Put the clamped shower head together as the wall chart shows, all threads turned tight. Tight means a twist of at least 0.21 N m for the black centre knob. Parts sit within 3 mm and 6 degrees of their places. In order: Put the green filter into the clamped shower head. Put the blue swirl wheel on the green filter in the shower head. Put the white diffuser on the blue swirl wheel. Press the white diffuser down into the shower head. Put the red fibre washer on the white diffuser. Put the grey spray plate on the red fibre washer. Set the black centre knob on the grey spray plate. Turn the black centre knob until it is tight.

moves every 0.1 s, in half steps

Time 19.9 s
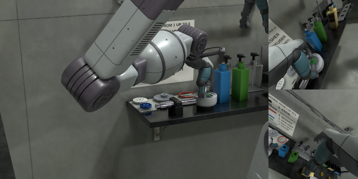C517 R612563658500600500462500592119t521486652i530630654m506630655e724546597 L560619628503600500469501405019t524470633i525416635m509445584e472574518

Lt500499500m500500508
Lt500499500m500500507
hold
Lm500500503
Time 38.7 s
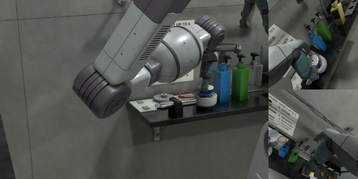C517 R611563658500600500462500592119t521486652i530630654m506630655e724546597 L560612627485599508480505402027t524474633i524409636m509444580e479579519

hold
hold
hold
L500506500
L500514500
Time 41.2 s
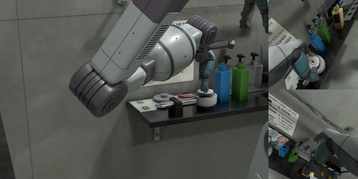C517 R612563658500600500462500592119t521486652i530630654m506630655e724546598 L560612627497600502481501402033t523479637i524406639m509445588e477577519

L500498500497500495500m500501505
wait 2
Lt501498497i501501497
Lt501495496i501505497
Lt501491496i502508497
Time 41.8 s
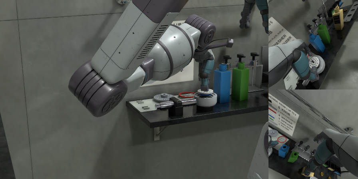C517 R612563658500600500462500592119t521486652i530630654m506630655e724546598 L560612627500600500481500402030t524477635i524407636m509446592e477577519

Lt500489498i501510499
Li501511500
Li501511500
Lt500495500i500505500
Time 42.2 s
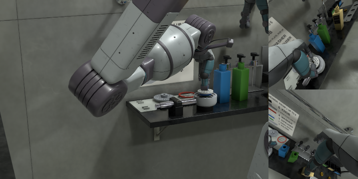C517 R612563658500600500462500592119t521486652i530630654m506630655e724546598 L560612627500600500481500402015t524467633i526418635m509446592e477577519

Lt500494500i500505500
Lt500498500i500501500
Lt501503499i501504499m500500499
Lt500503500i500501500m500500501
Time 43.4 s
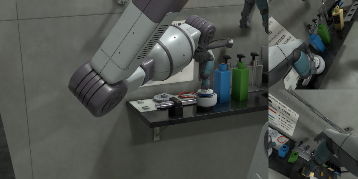C517 R612563658500600500462500592119t521486652i530630654m506630655e724546598 L560613627500600500481500402003t524458633i527425635m509446593e477577519

L500518500
L500518500
L500518500
L500518500
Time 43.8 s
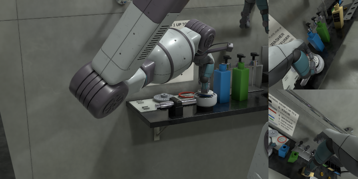C517 R612562658500600500462500592119t521486652i530630654m506630655e724546598 L560616627500600500481500402003t524458633i527425635m509446593e477578518

L500520500
L500520500
L500520500i499499500
L500518500t500501501e498498497
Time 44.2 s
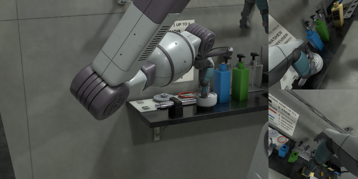C517 R612563658500600500462500592119t521486652i530630654m506630655e724546597 L561619627500600500481500402003t524458633i527425635m509446593e478579517

L500512500e497498499
hold
hold
hold
L499496498
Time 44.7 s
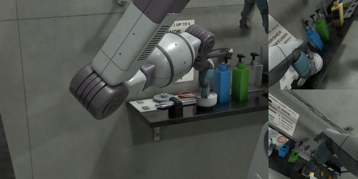C517 R612563658500600500462500592119t521486652i530630654m506630655e724546597 L561620627500600500481500402003t524459633i527425634m509446593e478578517

L499488498i499499502
L500484500
L501484502i500501500
L500490500i500501499
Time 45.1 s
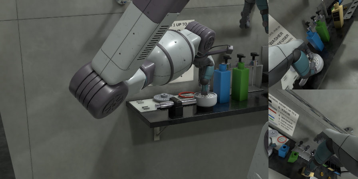C517 R612563658500600500462500592119t521486652i530630654m506630655e724546598 L561617627500600500481500402004t524459634i526424636m509446593e477578517

hold
hold
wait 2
L500486500
L500472500
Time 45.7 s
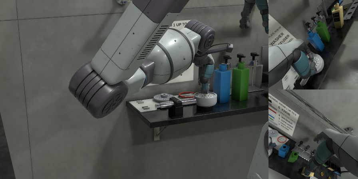C517 R612563658500600500462500592119t521486652i530630654m506630655e724546597 L560616627500600500481500402004t524459634i527425635m509446593e477578518

L498458508
L495458516
L489472534
L485492543
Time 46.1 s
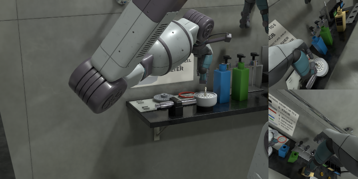C517 R612562658500600500462500592119t521486652i530630654m506630655e724546597 L559608631500600500481500402004t524459634i527425635m509446593e476576522

L486506540
L489504529e496492518
hold
L497500504
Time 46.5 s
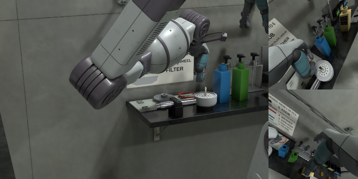C517 R612563658500600500462500592119t521486652i530630654m506630655e724546598 L557609636500600500481500402004t524459634i527425635m509446593e476575526

hold
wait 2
Lt500501501i499498503
Lt500508509i497487512
Lt500526519i495467519
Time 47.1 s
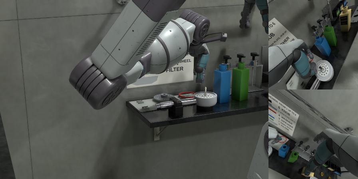C517 R612563658500600500462500592119t521486652i530630654m506630655e724546597 L557609636500600500481500402012t524464639i524417644m509446593e476575526

Lt499544518i495454514
Lt497542510i498461505
Lt499527501
Lt499513498i501492498
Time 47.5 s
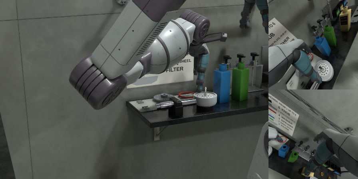C517 R612563658500600500462500592119t521486652i530630654m506630655e724546597 L557609636500600500481500402079t522509653i521372653m509446593e476575526

Lt500507498
Lt499504499
hold
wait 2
L498500501501496497500t500497501i500504501
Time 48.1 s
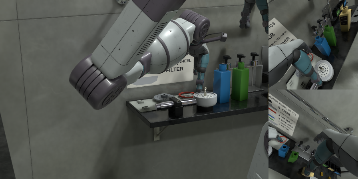C517 R612563658500600500462500592119t521486652i530630654m506630655e724546597 L557609636500600500481500402084t521514652i522373654m509446593e476575526

L496500505502492495500t500494501i500507501
L492502507504486491500t500491501i500510500
L489502509506480485500t500489501i500508499
L485504510508474482500t500489500
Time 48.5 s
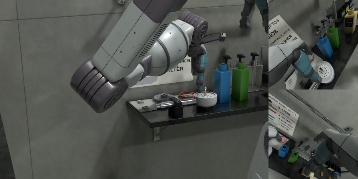C517 R612563658500600500462500592119t521486652i530630654m506630655e724546597 L556609637506600502490503401068t522504653i522386656m509446593e478577522

L482502512512470480500t500489500i500505499
L482504512511468478500t500489500i500507500
L482504512511468478500t500490500i500510500
L483504514509468479500t500489500i500511500
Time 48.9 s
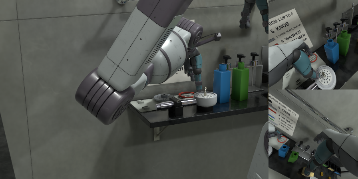C517 R612563658500600500462500592119t521486652i530630654m506630655e724546597 L553610640520597512512509401051t522491653i522394655m509446593e482582514

L484506513510468481500t500490500i500505500
L484504513512468480500t500498500i500504500e537526463
L484504513511468478500t500498500i500503500
L484504513511468478500t500502500i500501500
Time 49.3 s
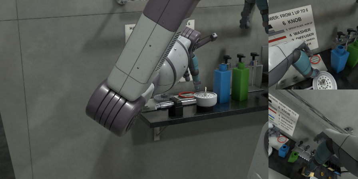C517 R612563658500600500462500592119t521486652i530630654m506630655e724546597 L550610644530593523535512407040t522484654i522401655m509446593e489587506

L486504512509468479500t500496500i500505500m500500499
L485506510510468481500t499500500i500501500m500499500
L486504512510468481500
L486506512512468480500t500498500
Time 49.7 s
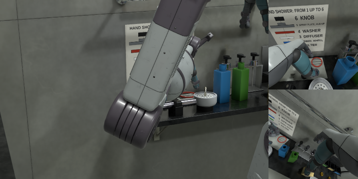C517 R612563658500600500462500592119t521486652i530630654m506630655e724546597 L547611647537586536556510418038t521483654i522404655m509445593e500593500

L486504512511468478500e567524476
L486506512509468479500e569522480
L486506512510468481500m500501500e572522485
L488508511508472482500e570520486
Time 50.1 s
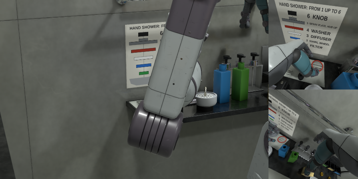C517 R611562658500600500462500592119t521486652i530630654m506630655e724546597 L545612650540577550574505433036t522481654i522403655m509445593e513597495

L491510509507476484500e565516489
L493512508506482490500e551510492
L496524505503488494500e535506492
L498526501e519504494
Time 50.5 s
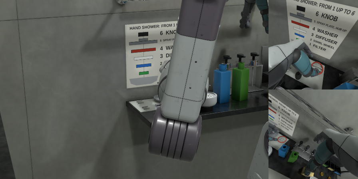C517 R612563658500600500462500592119t521486652i530630654m506630655e724546597 L543615652539572557582500443036t522481654i522403655m509446593e523599493

L500520500e511502496
L500512500500498500500e505502497
hold
hold
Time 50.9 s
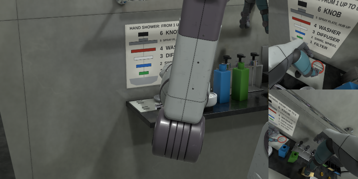C517 R612563658500600500462500592119t521486652i530630654m506630655e724546598 L543617652539571558583500444036t522481654i522403655m509446593e525600493

hold
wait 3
L504504507e492498507
L509510516e484496516
L516518525e478496526
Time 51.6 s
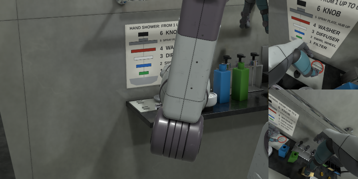C517 R612562658500600500462500592119t521486652i530630654m506630655e724546597 L544618653539571558583500444036t522481654i522403655m509446593e523599494

L518526529e490498528
L516526525500502500500
L512522518
L507520508
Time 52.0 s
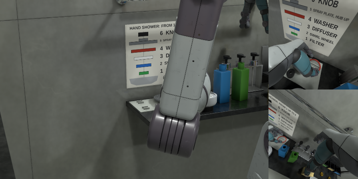C517 R612563658500600500462500592119t521486652i530630654m506630655e724546597 L547623658540571558583500444036t522481654i522403655m509446593e523599499

L502516503
hold
L500506500
hold
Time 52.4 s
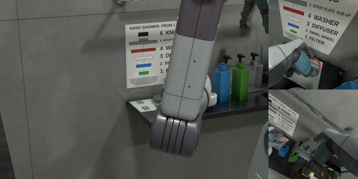C517 R611563658500600500462500592119t521486652i530630654m506630655e724546597 L547625658540571558583500444036t522481654i522403655m509446593e524599499

Lt500497500i500503500
Lt500493500i499500500
L500500500t500490500
Lt499499500i500502500
Lt499498499i501507499m500500498
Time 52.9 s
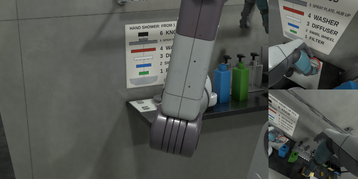C517 R612563658500600500462500592119t521486652i530630654m506630655e724546597 L548625658540571558583500444030t523474654i521403655m509446593e524599499

Lt499499499m500501496
Lt500495499i501508499
Lm500500496
Lt499495499i500505500m500500496
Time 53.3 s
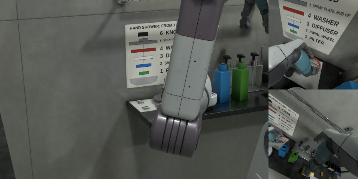C517 R612563658500600500462500592119t521486652i530630654m506630655e724546597 L548625658540571558583500444027t522475653i522409654m509447589e524599499

Lt499494499i500506500m500500496
Lt500493499i501507499m500500496
L500500500t500492499i501508499m500500496
L500492500m500500496
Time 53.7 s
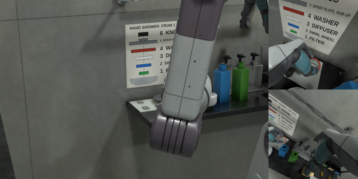C517 R612563658500600500462500592119t521486652i530630654m506630655e724546597 L547625658540571558583500444027t522475653i522410654m509446584e524599499

L500478500t500491499m500500497
L500460500m500499497
L503448496e492498507
L510440476e495500491
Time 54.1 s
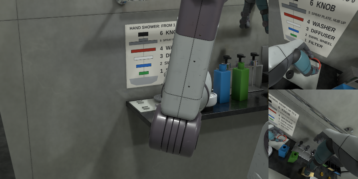C517 R612563658500600500462500592119t521486652i530630654m506630655e724546597 L548620658540571558583500444027t522474653i522409655m509446580e523599500

L518442454500498500500m500498499e503502469
L528454427500496500500e515504444
L534462413e522502428
L537470406500498500500e526500419
